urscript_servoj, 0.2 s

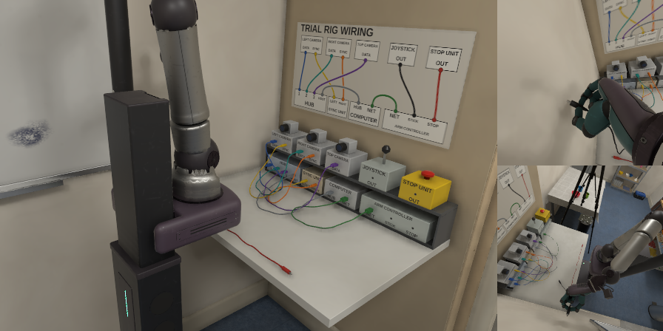R joints -18 -11 47 118 122 -19 -37, 279 438 457, 8 83 -56, 100 -9 0, 0, tips 19 35 106, 19 56 108, 7 45 63, -10 43 56, -22 42 51. Torso joints 723. Base. Camera -447 -806 683, 60 71 -36, 77 -64 4
servoj([-0.3202, -0.1983, 0.8240, 2.0620, 2.1324, -0.3316, -0.6527])
rq_move(254)
set_thumb([0.019, 0.035, 0.106])
set_index([0.019, 0.056, 0.108])
set_middle([0.007, 0.045, 0.063])
set_ring([-0.010, 0.043, 0.056])
set_little([-0.022, 0.042, 0.051])
set_torso([0.723])
set_base([0.000, 0.000, 0.0000])

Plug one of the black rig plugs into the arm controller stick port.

servoj([-0.3212, -0.1989, 0.8220, 2.0626, 2.1342, -0.3306, -0.6546])
rq_move(255)
set_thumb([0.020, 0.046, 0.100])
set_index([0.021, 0.046, 0.101])
set_little([-0.021, 0.042, 0.051])
